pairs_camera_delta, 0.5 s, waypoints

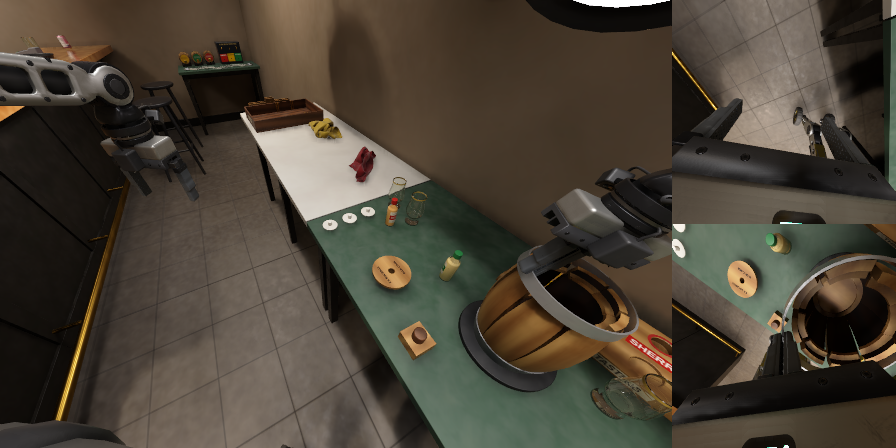R 309 67 352, -29 62 72, 91 41 1, 2. L -376 -72 503, 0 72 69, 99 11 -11, 110. Base. Camera 547, 0 -73 -69

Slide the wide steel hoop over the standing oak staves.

R: position x=+1 y=+12 z=+11 rotation rx=-2.7 ry=+6.5 rz=-6.8 grip=-2 | L: position x=+0 y=+0 z=+0 | base forward=+0 left=+0 turn_left=+0.0
